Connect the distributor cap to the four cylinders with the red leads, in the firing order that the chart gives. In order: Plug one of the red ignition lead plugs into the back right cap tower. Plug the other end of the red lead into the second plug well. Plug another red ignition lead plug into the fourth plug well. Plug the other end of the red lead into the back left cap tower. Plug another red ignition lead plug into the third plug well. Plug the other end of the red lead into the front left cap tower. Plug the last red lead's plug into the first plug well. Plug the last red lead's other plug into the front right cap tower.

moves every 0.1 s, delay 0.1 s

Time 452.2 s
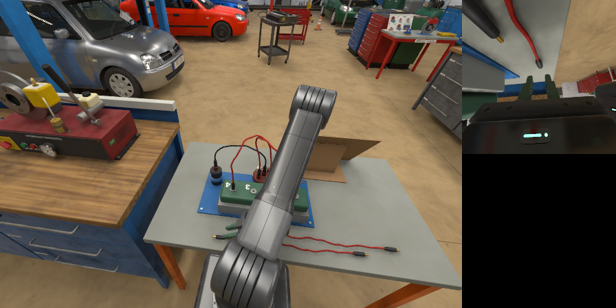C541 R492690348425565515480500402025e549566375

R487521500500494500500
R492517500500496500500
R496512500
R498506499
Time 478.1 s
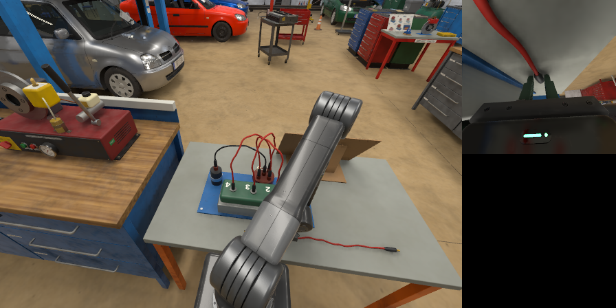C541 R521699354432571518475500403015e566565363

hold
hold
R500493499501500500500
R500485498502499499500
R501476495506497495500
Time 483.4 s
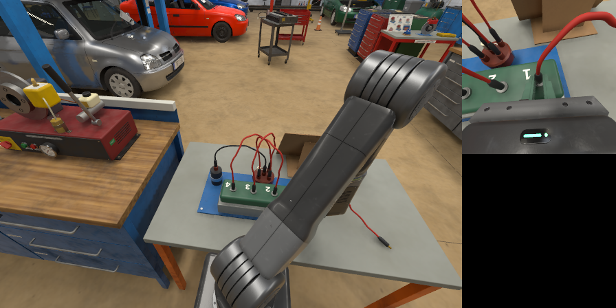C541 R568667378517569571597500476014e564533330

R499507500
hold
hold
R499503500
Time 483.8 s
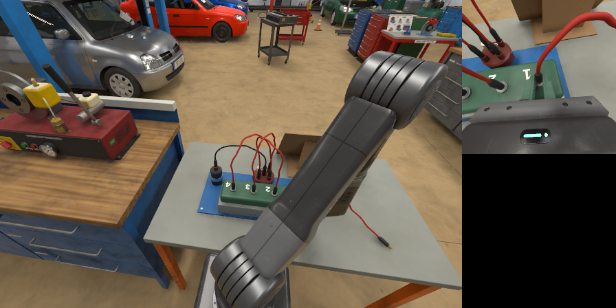C541 R568667378517569571597500476014e564533330

R500499500
R499498500
hold
hold
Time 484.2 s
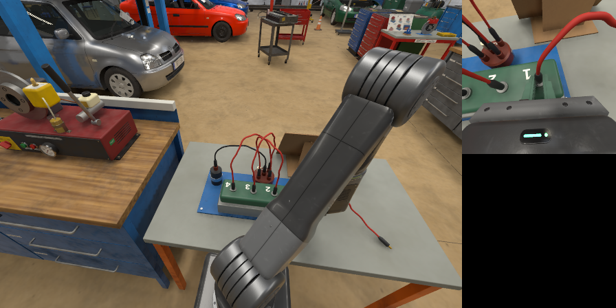C541 R568667378517570569597500476014e562532329

R499498499501500500511
hold
hold
R499499499
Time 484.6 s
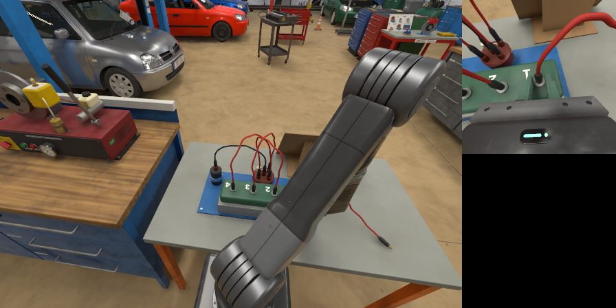C541 R568667378517570570597500476025e562532329

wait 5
R499500500
hold
hold
R498494495
R496488488
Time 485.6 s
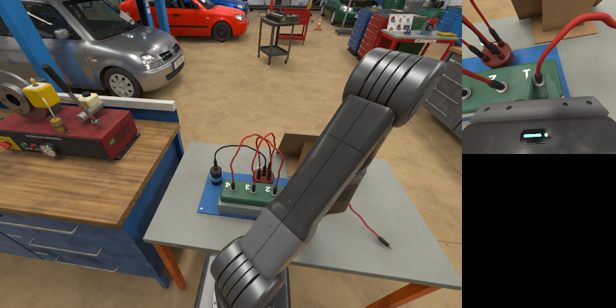C541 R567666377517570570597500476025e562531328

R494481480499499500500
R494479475498498500500
R500488475495494500500
R509501478491490500500
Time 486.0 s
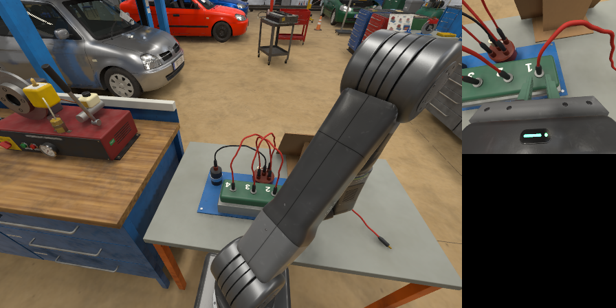C541 R566659368514572568598500480025e554523319

R519511481487488499500
R523515483485488498500
R523515485484488497500
R521514485484489497500
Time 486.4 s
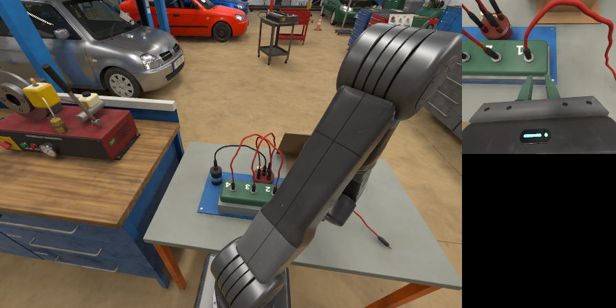C541 R574664361505583556600497496025e552522319

R519513484483489498500
R517512483483489498500
R518511483482490497500
R519511484481490497500
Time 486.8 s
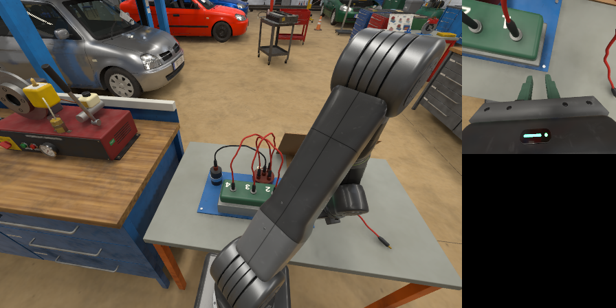C541 R582669354499594535599495514025e553525324

R521512485480490496500
R522513485479491495500
R522514486478491494500
R521515486477491494500
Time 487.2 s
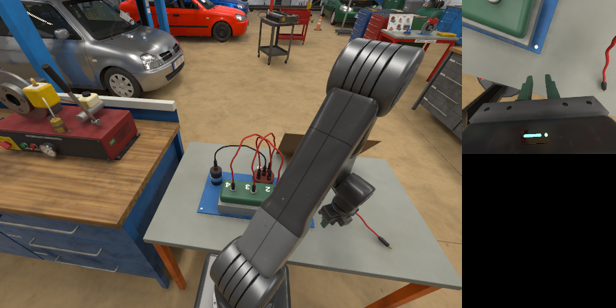C541 R591674347501600507596497529025e555529332

R521515485475491493500
R521514484475491492500
R519512486477492491500
R516509489480493490500
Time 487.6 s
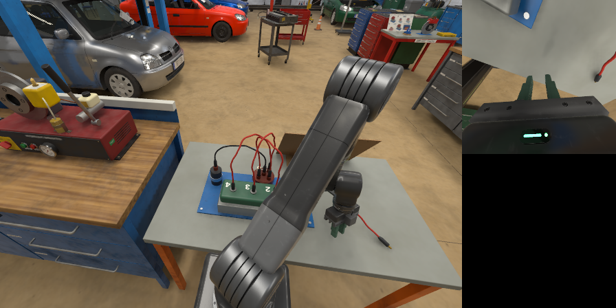C541 R601680341512595473591501542025e560538342

R513505493485495491500
R510503495489496493500
R507502497493497495500
R503501498496498497500
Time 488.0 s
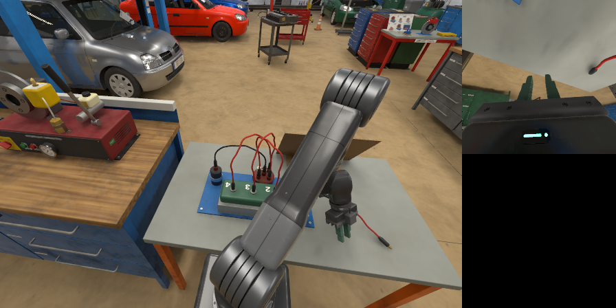C541 R606683338525585454587500549025e563547350

hold
R499499499
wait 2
B502497500
B507488500
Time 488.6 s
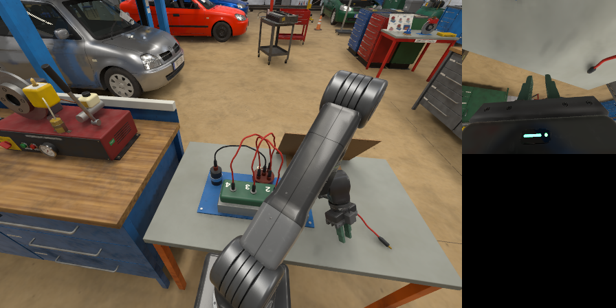C541 R607683338526584453587500549025e564548351

B513474500
B519462500
B524453500
B527449499
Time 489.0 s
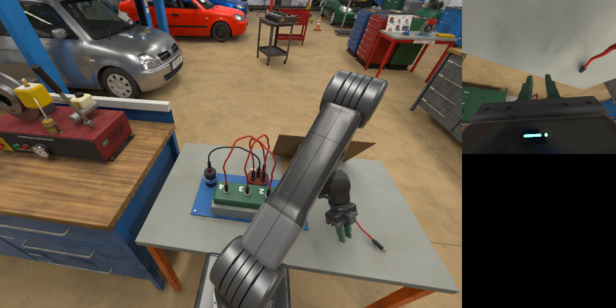C541 R607682338527584453587500549025e567548352

B527449499
B524454500
B520461500
B515472500
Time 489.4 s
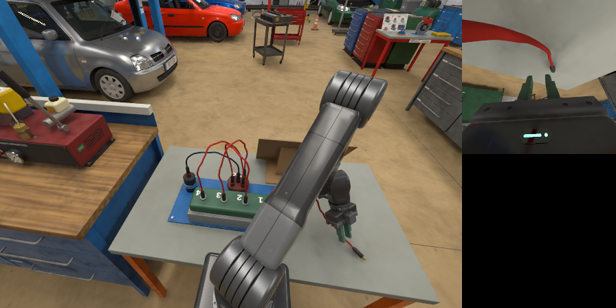C541 R607683338526584453587500549025e563548350

B508486500
hold
hold
hold
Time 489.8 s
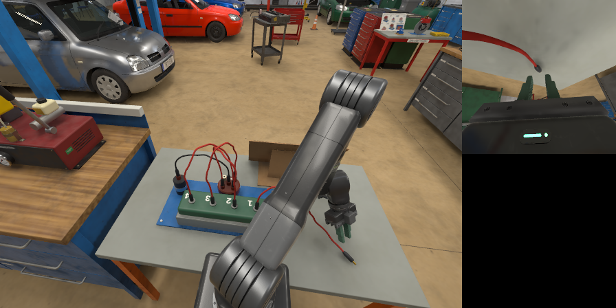C541 R606683338526584453587500549025e562547350

hold
hold
hold
hold
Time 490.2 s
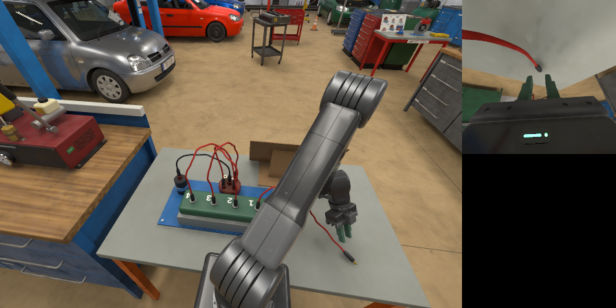C541 R607683338526584453587500549025e564548350

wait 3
R502503493500498500500
R505507486500496500500
R508512480500493500500
R510516479500491500500
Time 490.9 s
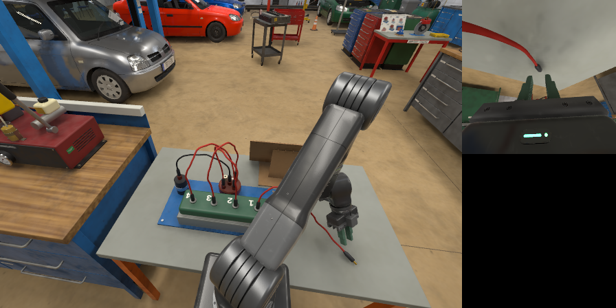C541 R608684335528584454586500552025e566549349

R509520483500490500500
R506521488501491499500
R503520493501493500500
R501517496500495500500
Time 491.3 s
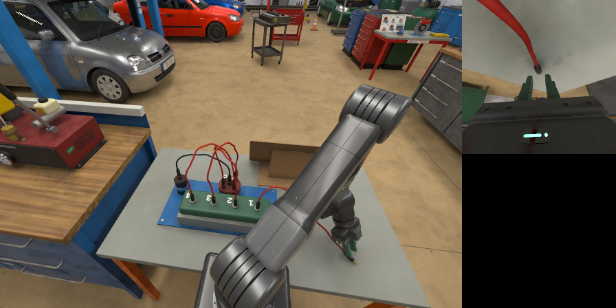C541 R612694328534584458577500564025e578556344

R501513499
R499508499
R499503500
hold
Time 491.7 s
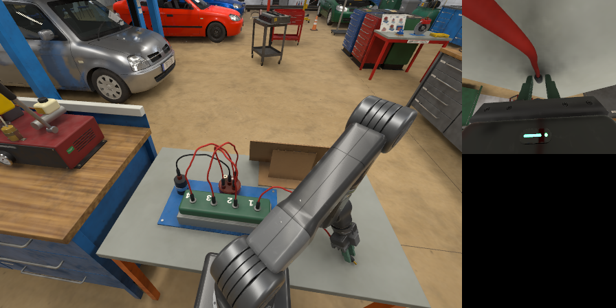C541 R613699327536584459575500566025e581560345

hold
R499499499501499500475
hold
R500499499500500500500
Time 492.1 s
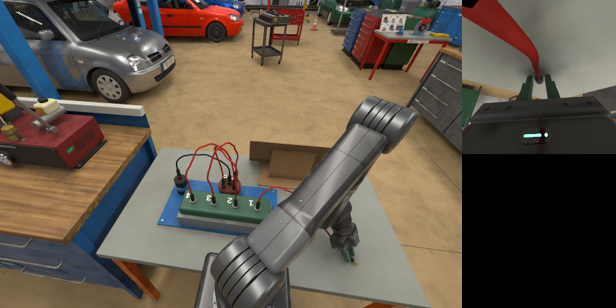C541 R613699327536585460574500567025e581560344

hold
hold
hold
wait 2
R497492501
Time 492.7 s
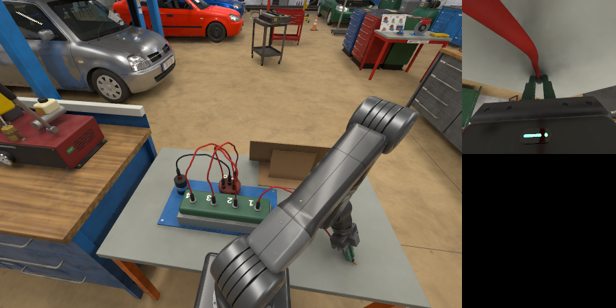C541 R613699327536584460575500566014e581560344

R495483504500498500500
R487475510499496502500
R478470516498493504500
R468466524497489505500
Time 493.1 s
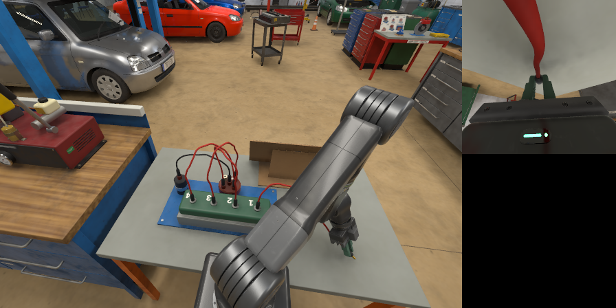C541 R608689332536585461570503571014e571551346

R460466529496486507500
R455467530496485507500
R453467529496484507500
R454466528495484508500
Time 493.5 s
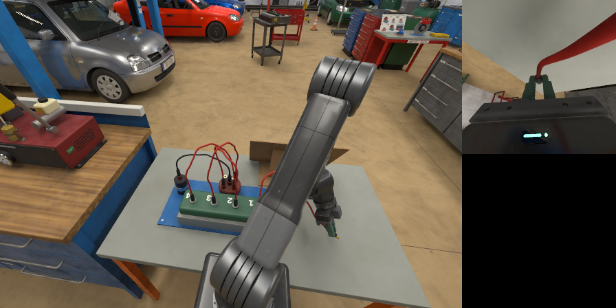C541 R590675345536586465552513584014e548537350

R454465527495484508500
R455463527495484509500
R457461526495485509500
R459459526495486510500
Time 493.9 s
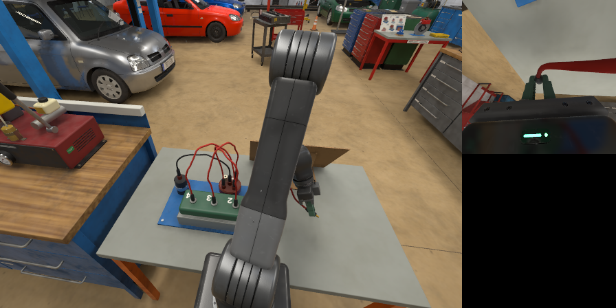C541 R571659357533588466528524593014e527526344

R459457525496487511500
R459456525496488513500
R458456524496488514500
R458457524497487515500
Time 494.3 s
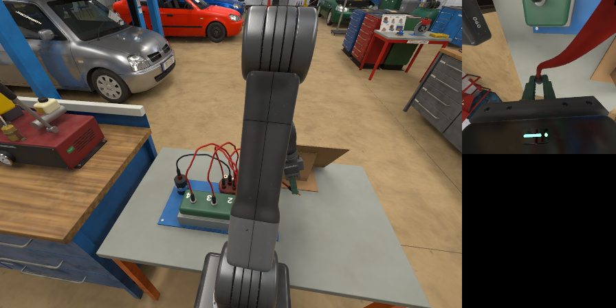C541 R556643366525591467508532594014e517519335

R458456524497487516500
R458456524498486517500
R459457525498486518500
R459459528498485518500
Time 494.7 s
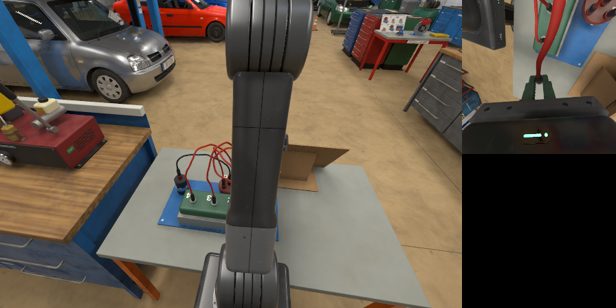C541 R537625377511594468480534592014e511515325

R458463532498484518500
R458472537499483517500
R460482543499483516500
R462497547498483515500
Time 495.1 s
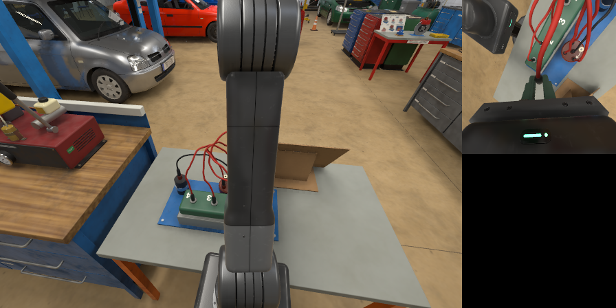C541 R519611391495594467450527583015e508515327

R466512547497484513500
R470529542496484512500
R474541535495484511500
R478550524494483511500
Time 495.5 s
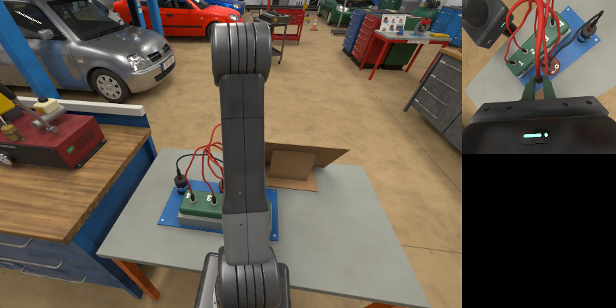C541 R503620412486589457425519563015e502529352

R481555513494481512500
R484558501494480513500
R487558493493481512500
R491552488494484511500
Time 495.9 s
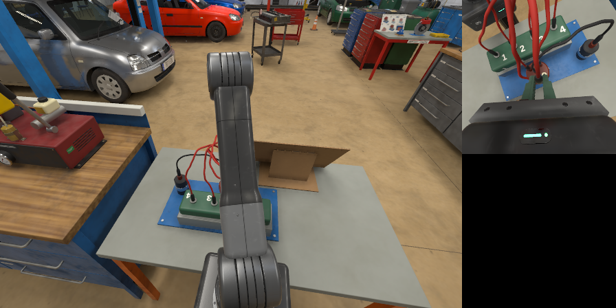C541 R496645414485582444407508537015e498545369

R494544487496488509500
R497533488497492506500
R498524490499495503500
R499515494500498501500
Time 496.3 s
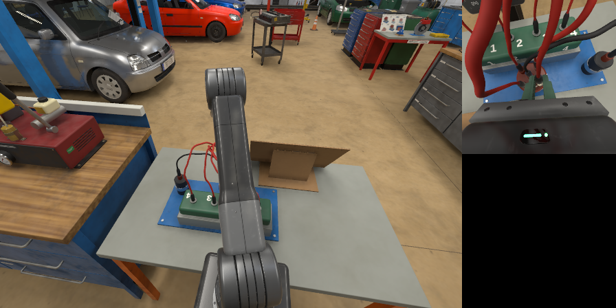C541 R493660409485577438403500524015e496554375

R500508496
R501504498
hold
hold
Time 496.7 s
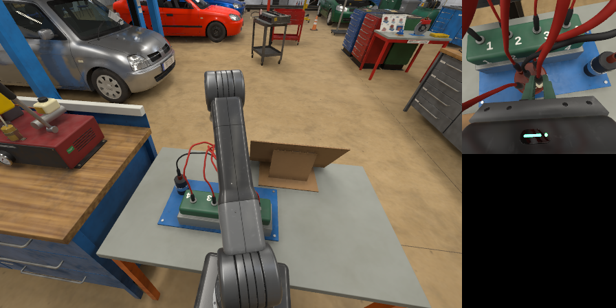C541 R493663408485577438403500524015e496555376

hold
hold
R501499499
R502499499
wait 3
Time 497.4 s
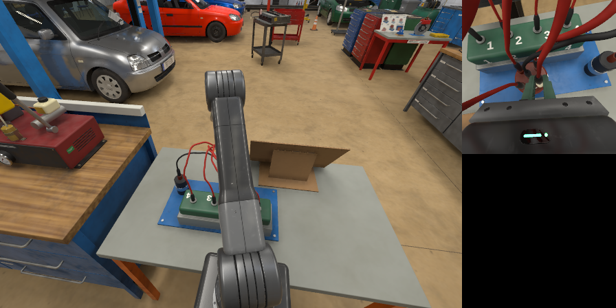C541 R494663408485577438403500524015e496555376

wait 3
R501505498
R500509498
R500510498
R500507499
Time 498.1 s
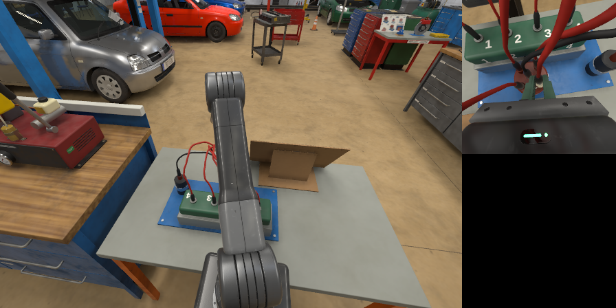C541 R494666408485577438403500524015e496556377

R501505499
R501505499
R500505499
R500504499
